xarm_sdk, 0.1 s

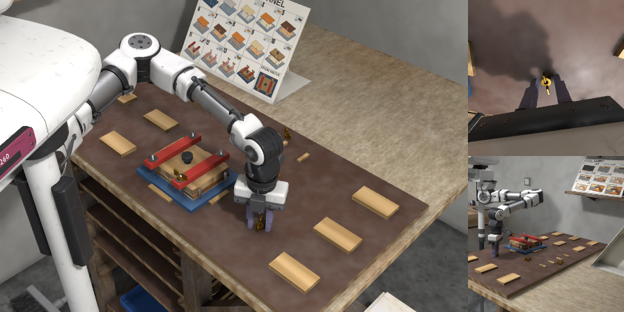R 484 -374 904, 0 0 -100, 11 -99 0, 30. Base. Camera -378 -644 1837, 72 28 -63, 36 -93 0
arm.set_servo_cartesian([483.6, -373.6, 903.8, -179.9, 0.1, 6.4])
arm.set_gripper_position(234)
base.move(0.0, 0.0, 0.0)

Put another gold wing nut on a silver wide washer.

arm.set_servo_cartesian([483.6, -373.7, 904.0, -180.0, 0.1, 6.4])
arm.set_gripper_position(22)
